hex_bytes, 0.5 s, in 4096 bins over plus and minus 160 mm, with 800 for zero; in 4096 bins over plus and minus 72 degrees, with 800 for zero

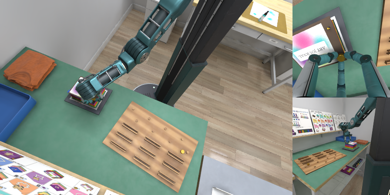R -171 764 347, 0 100 0, 31 0 -95, 20, tips 0 -19 152, 16 9 152, -15 9 151. Base. Camera 863, 14 89 44, 99 -15 0

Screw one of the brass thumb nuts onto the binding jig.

80E7FE80D7FB7FF162DBE8007E78058058058117FD80480F800800800
